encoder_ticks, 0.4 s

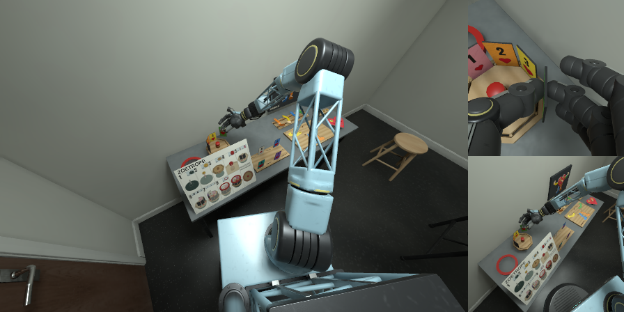R joints 20 50 23 100 59 36 -37, 803 155 173, 24 71 -66, 94 -33 -2, 0, tips 0 -12 176, 30 24 178, 0 9 177, -30 24 178. Torso joints 555. Camera 13 194 917, 59 -8 -81, -14 -99 0
2281,2615,2309,3191,2720,2459,1624,0,0,-12,176,30,24,178,0,9,177,-30,24,178,555

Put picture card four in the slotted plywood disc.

2276,2627,2329,3214,2783,2397,1578,0,0,-1,171,30,24,178,0,-7,169,-30,25,178,556
